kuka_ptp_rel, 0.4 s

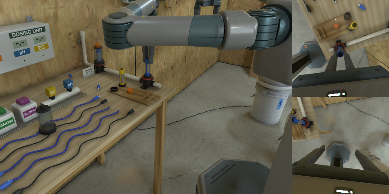R joints 104 15 -80 115 -71 97 -78, 442 13 1037, 0 0 -100, 0 -100 0, 128. L joints 86 54 -79 116 -89 99 -24, 539 292 915, 0 1 -100, 100 8 0, 25. Torso joints 623. Base. Camera -275 974 1294, 68 -56 -48, -63 -78 1

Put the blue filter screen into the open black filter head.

L: PTP_REL {A1 -0.39, A2 0.11, A3 -0.09, A4 0.16, A5 -0.36, A6 -0.28, A7 0.01}
L: GRIP(18.7)
